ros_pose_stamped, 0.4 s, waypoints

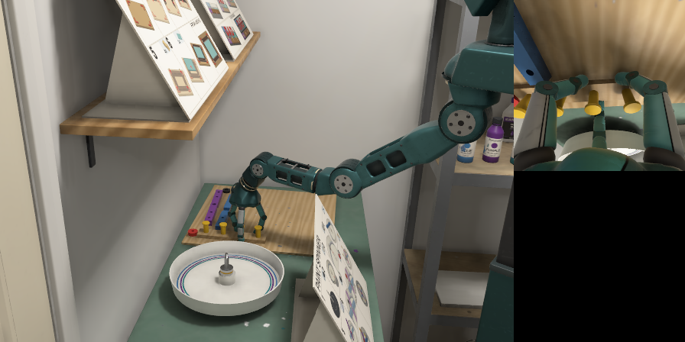R 657 118 30, -6 9 -99, -100 5 6, 51, tips 0 -29 153, 31 18 153, -31 18 159. Base. Camera -344 1258 869, 59 -71 -39, -76 -65 1
pose: {position: {x: 0.6572, y: 0.1180, z: 0.0298}, orientation: {x: -0.688, y: 0.723, z: 0.054, w: 0.010}}
gripper: {position: 0.0508}
thumb: {thumb_x: 0.0000, thumb_y: -0.0288, thumb_z: 0.1526}
index: {index_x: 0.0314, index_y: 0.0181, index_z: 0.1531}
middle: {middle_x: -0.0312, middle_y: 0.0180, middle_z: 0.1589}
base: {forward: 0.0000, left: 0.0000, turn_left: 0.000}

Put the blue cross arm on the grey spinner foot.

pose: {position: {x: 0.6486, y: 0.1182, z: 0.0279}, orientation: {x: -0.688, y: 0.724, z: 0.053, w: 0.009}}
gripper: {position: 0.0349}
thumb: {thumb_x: 0.0000, thumb_y: -0.0269, thumb_z: 0.1516}
index: {index_x: 0.0278, index_y: 0.0163, index_z: 0.1517}
middle: {middle_x: -0.0184, middle_y: 0.0101, middle_z: 0.1561}
base: {forward: -0.0001, left: 0.0000, turn_left: 0.001}
